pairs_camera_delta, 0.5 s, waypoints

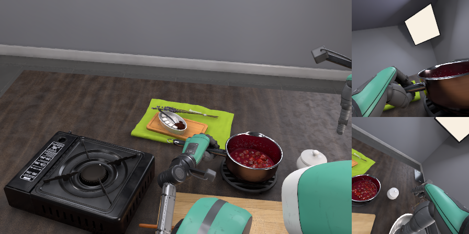R 384 -4 843, -4 80 59, 44 -52 73, 96, tips 15 -12 123, 21 106 124, 4 106 125, -13 107 122, -28 104 102. L 123 105 1149, 55 23 80, -14 97 -18, 0, tips 15 -40 122, 21 -49 124, 5 -46 122, -12 -48 122, -27 -48 108. Camera 831, 4 -80 -59

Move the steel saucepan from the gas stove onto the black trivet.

R: position x=+0 y=+0 z=-1 rotation rx=+0.1 ry=+0.0 rz=+0.0 | L: position x=+1 y=-3 z=-5 rotation rx=-0.4 ry=+0.9 rz=-1.2 thumb thumb_x=+8 thumb_y=-29 thumb_z=-14 index index_x=-2 index_y=+17 index_z=-8 middle middle_x=-1 middle_y=+3 middle_z=-1 ring ring_x=+0 ring_y=+0 ring_z=+0 little little_x=-2 little_y=+1 little_z=+0
